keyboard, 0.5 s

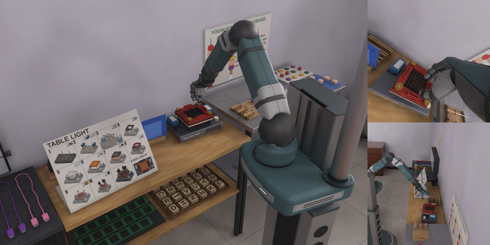R 41 827 1484, -1 100 2, -36 -3 93, 31, tips 15 23 124, 24 70 125, 7 70 125. Base. Camera 1033, -2 54 84, 100 3 0

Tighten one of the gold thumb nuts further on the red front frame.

> d1 x1 B 136 -15 -13.1
